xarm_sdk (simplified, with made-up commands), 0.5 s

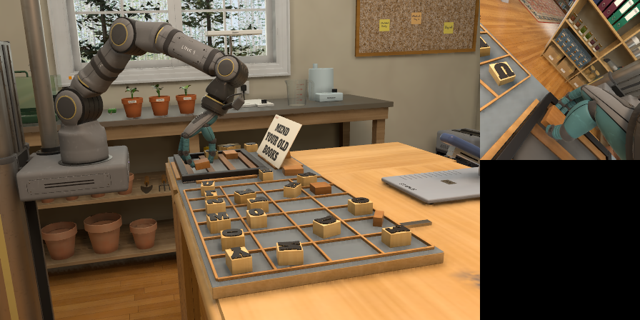R 353 -328 60, 12 -1 -99, -99 2 -12, 29, tips 12 19 104, 17 60 105, 3 61 105. Base. Camera 222 -1319 297, 21 95 -23, 97 -23 -4
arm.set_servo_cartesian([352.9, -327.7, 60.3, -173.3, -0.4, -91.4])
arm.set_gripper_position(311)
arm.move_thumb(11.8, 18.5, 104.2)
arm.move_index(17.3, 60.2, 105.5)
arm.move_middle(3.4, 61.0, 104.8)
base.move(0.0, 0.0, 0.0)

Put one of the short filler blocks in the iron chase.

arm.set_servo_cartesian([350.8, -327.5, 44.5, -173.9, -0.4, -91.4])
arm.set_gripper_position(156)
arm.move_thumb(12.8, 31.4, 101.3)
arm.move_index(17.4, 52.0, 103.8)
arm.move_middle(3.6, 57.6, 104.3)
